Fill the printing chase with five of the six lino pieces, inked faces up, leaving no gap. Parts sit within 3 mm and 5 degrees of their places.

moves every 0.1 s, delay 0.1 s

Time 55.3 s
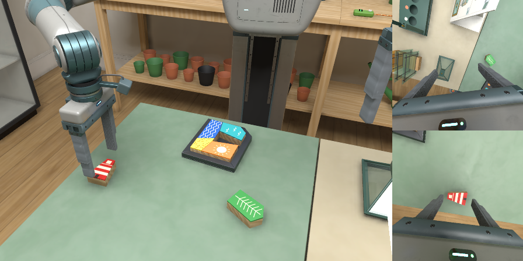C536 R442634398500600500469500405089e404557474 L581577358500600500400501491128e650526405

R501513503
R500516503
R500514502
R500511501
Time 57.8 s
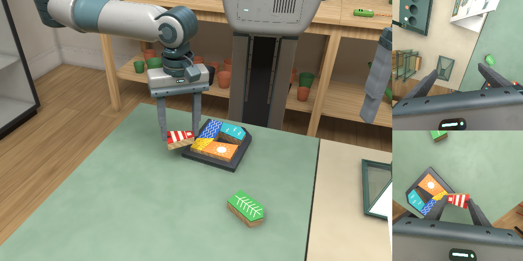C536 R491628416499600500402499481066e417559457 L581577358501600500400501491128e650526405

R570508527500545499500
R556510521500536500500
R540509516500526500500
R523506510500515500500
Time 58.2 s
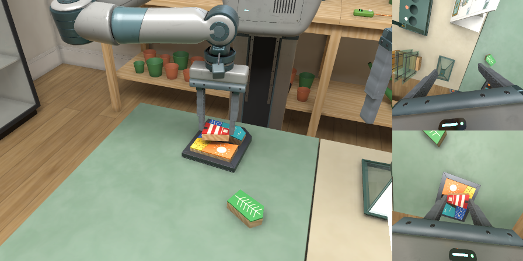C536 R513630424499600500404499529066e431565445 L581577358500600500400500491128e650527405

R511503506
R504501503500503499500
hold
hold
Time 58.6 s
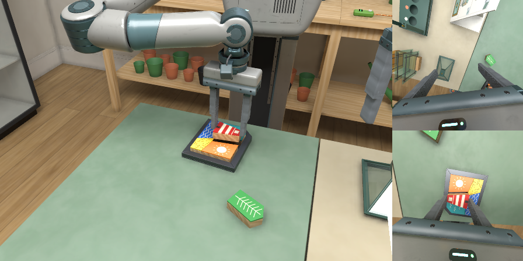C536 R519632426499600500409499541066e436568442 L581577358500600500400500491128e650527405

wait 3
R499499501
hold
hold
R499500501
R498502500500501500500
R498504499
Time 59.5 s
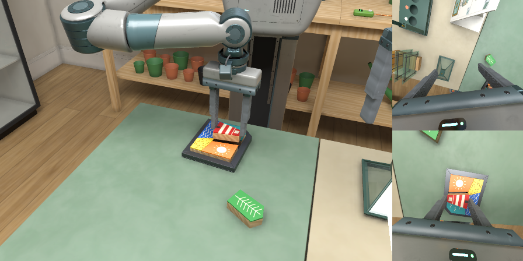C536 R518632426500600500409500541066e436568443 L581577358500600500400500491128e650527405

R498506500
R499507500
R499507501
R499507501
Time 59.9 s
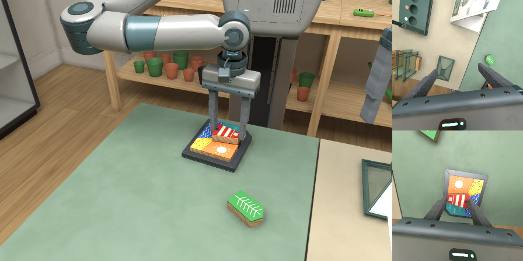C536 R518634425500600500409500542066e435569443 L581577358500600500400500491128e650527405

R498508502
R498508502
R499508502
R499508501
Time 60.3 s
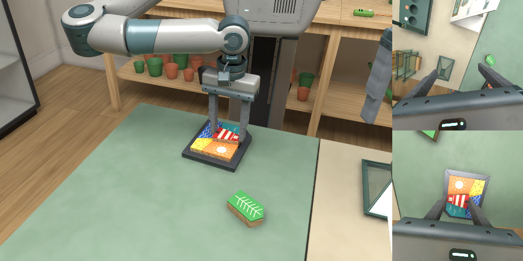C536 R518636425500600500409500542066e435571444 L581577358500600500400500491128e650527405

R499506501
hold
hold
hold
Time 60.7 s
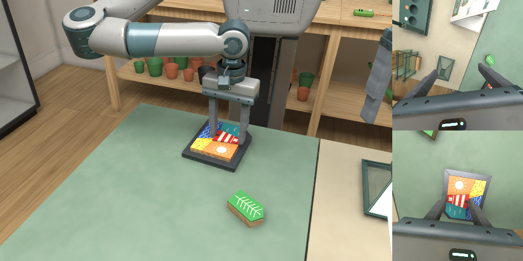C536 R518638425500600500409500542066e435572444 L581577358500600500400500491128e650527405

R499500502500500501514
R499500502500500501509
hold
R500495501500500500500
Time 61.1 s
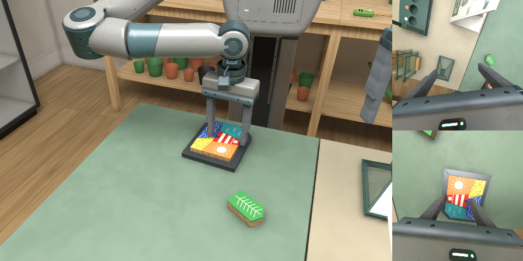C536 R518639426499600500409499542075e435572444 L581577358500600500400500491128e650527405

R500489501
R500478501
R500468501500500500540e499478495
R495457501500500500540
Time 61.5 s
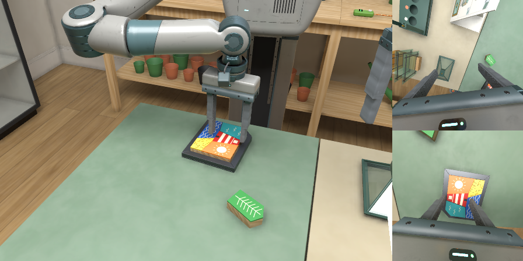C536 R518635426499600500409499542075e435571443 L581577358500600500400500491128e650527405

R489450503500499500540
R479447505500499500520
R471447507
R466452509
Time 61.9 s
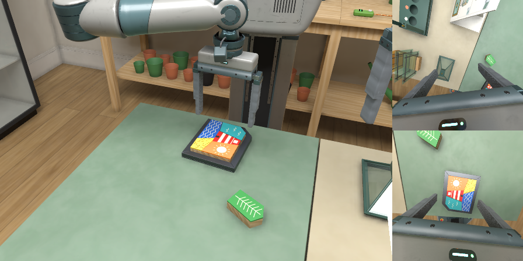C536 R514620426499600500409500542128e433561443 L581577358500600500400500491128e650526405

R465458509
R469466508
R475474506
R483482505
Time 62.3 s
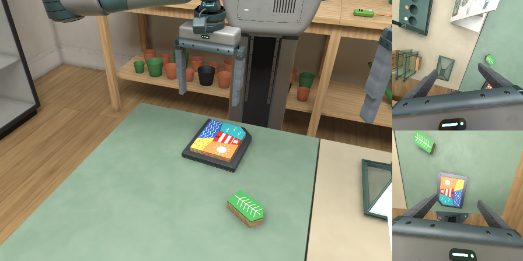C536 R504608428500600500409500541128e424553449 L581577358500600500400500491128e650526405

hold
hold
hold
hold
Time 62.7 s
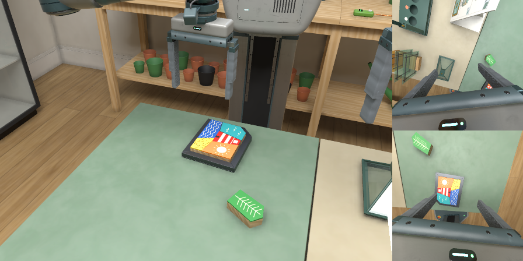C536 R501605429500600500409500541128e421550452 L581577358500600500400500491128e650526405

hold
hold
hold
hold
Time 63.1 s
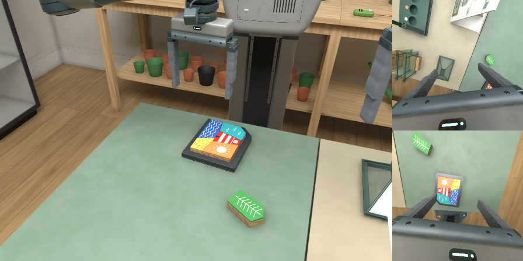C536 R501605429499600500409499541128e421550452 L581577358500600500400500491128e650526405

hold
hold
hold
hold
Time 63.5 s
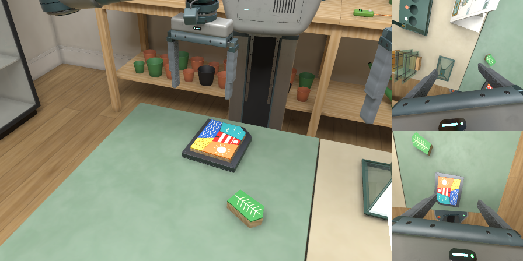C536 R501605429499600500409499541128e421550452 L581577358500600500400500491128e650526405

done
